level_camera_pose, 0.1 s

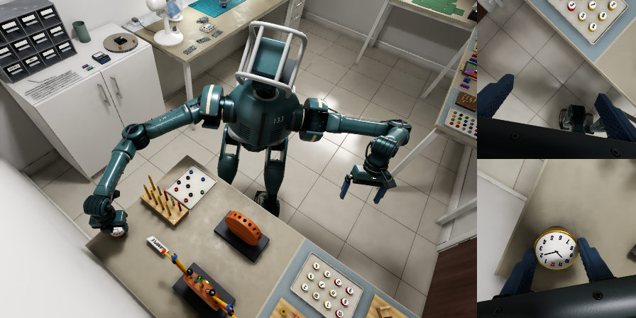R -400 996 362, -1 100 0, 100 1 10, 55. L 481 795 424, -4 94 -33, -99 0 12, 110. Base. Camera 1036, 5 81 58, 100 -7 0
R400749340499600500600501510055 L620699356496594467401500512110 B500500500

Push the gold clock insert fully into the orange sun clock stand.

R401741341499600500599501511036
